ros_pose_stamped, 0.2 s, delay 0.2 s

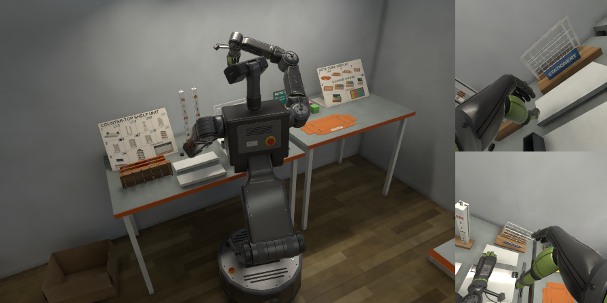R 492 14 1242, 0 0 -100, 100 0 0, 96, tips 15 -12 123, 21 106 124, 4 106 125, -13 107 122, -28 104 102. L 516 59 854, 38 10 -92, -90 -19 -39, 24, tips 15 -27 124, 21 -66 125, 4 -66 125, -12 -67 122, -27 -69 109. Base. Camera -1220 292 1798, 84 -10 -53, -17 -98 -7
right_pose: {position: {x: 0.4921, y: 0.0143, z: 1.2419}, orientation: {x: -0.708, y: -0.707, z: 0.001, w: 0.000}}
right_gripper: {position: 0.0960}
right_thumb: {thumb_x: 0.0149, thumb_y: -0.0120, thumb_z: 0.1231}
right_index: {index_x: 0.0211, index_y: 0.1056, index_z: 0.1242}
right_middle: {middle_x: 0.0039, middle_y: 0.1063, middle_z: 0.1253}
right_ring: {ring_x: -0.0126, ring_y: 0.1067, ring_z: 0.1216}
right_little: {little_x: -0.0282, little_y: 0.1043, little_z: 0.1022}
left_pose: {position: {x: 0.5162, y: 0.0591, z: 0.8542}, orientation: {x: -0.762, y: 0.617, z: -0.116, w: 0.161}}
left_gripper: {position: 0.0237}
left_thumb: {thumb_x: 0.0150, thumb_y: -0.0273, thumb_z: 0.1245}
left_index: {index_x: 0.0209, index_y: -0.0661, index_z: 0.1254}
left_middle: {middle_x: 0.0041, middle_y: -0.0660, middle_z: 0.1254}
left_ring: {ring_x: -0.0125, ring_y: -0.0665, ring_z: 0.1216}
left_little: {little_x: -0.0274, little_y: -0.0688, little_z: 0.1092}
base: {forward: 0.0000, left: 0.0000, turn_left: 0.000}

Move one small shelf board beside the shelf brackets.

right_pose: {position: {x: 0.4922, y: 0.0135, z: 1.2419}, orientation: {x: -0.708, y: -0.707, z: 0.001, w: 0.000}}
left_pose: {position: {x: 0.5436, y: -0.0076, z: 0.8031}, orientation: {x: -0.768, y: 0.595, z: -0.141, w: 0.192}}
left_gripper: {position: 0.0233}
left_thumb: {thumb_x: 0.0151, thumb_y: -0.0273, thumb_z: 0.1245}
left_index: {index_x: 0.0209, index_y: -0.0661, index_z: 0.1255}
left_little: {little_x: -0.0273, little_y: -0.0687, little_z: 0.1092}
